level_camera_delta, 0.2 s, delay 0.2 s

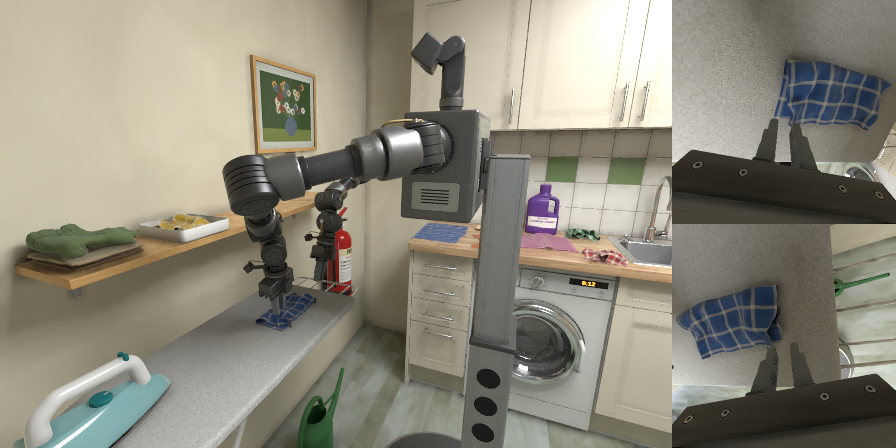R -68 489 1221, -21 97 -16, 40 23 89, 18. L -176 492 986, -1 97 24, 46 -21 86, 18. Base. Camera 1451, 0 23 97, 100 1 0

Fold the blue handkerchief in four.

R493528477514502487482 L510527509482498502482 B500500500
